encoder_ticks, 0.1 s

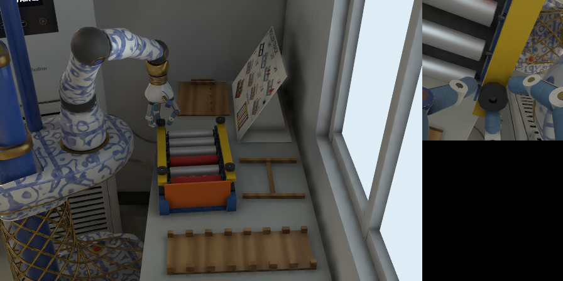R joints -79 -43 -76 143 -49 61 -106, 304 -66 117, 0 0 -100, -81 58 0, 39, tips 0 -27 147, 24 14 146, -24 14 147. Torso joints 493. Base. Camera -302 -1437 1071, 41 71 -57, 87 -50 0
1144,1562,1186,3679,1489,2737,839,39,0,-27,147,24,14,146,-24,14,147,493,0,0,2048

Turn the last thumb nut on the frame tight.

1145,1566,1187,3680,1491,2734,849,29,0,-22,147,17,10,146,-19,11,147,493,0,0,2048
